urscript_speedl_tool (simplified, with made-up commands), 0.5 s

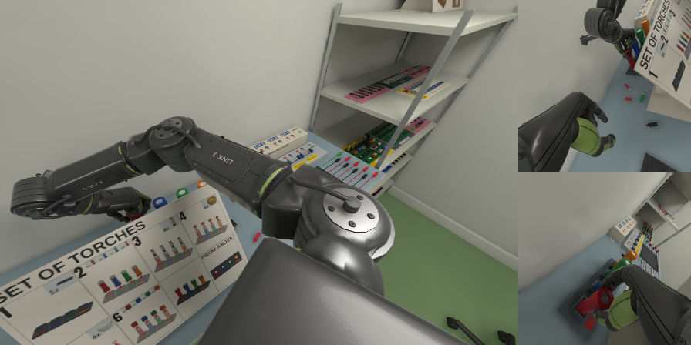R -375 488 323, -2 100 2, 66 0 75, 30, tips 15 24 124, 23 70 126, 6 69 124, -11 43 56, -22 42 51. L -556 384 25, 0 100 0, -2 0 -100, 13, tips 15 -27 124, 15 -66 125, 7 -44 74, -10 -40 66, -21 -39 60. Base. Head -59 44. Camera 615, 0 70 72, 100 0 0

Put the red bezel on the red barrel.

right: speedl(in_tool([0.000, 0.000, 0.000, 0.00, 0.00, -0.14]), a=5)
right: rq_move(160)
right: set_thumb([-0.005, -0.026, 0.004])
right: set_index([0.003, 0.023, 0.004])
right: set_middle([0.000, 0.012, 0.002])
right: set_ring([0.000, 0.000, 0.000])
right: set_little([0.000, 0.000, 0.000])
left: speedl(in_tool([0.000, -0.001, 0.000, 0.00, 0.00, 0.00]), a=5)
left: rq_move(222)
left: set_thumb([0.000, 0.000, 0.000])
left: set_index([0.000, 0.000, 0.000])
left: set_middle([0.000, 0.000, 0.000])
left: set_ring([0.000, 0.000, 0.000])
left: set_little([0.000, 0.000, 0.000])
set_base([0.000, 0.000, 0.000])
set_head([0.00, 0.00])
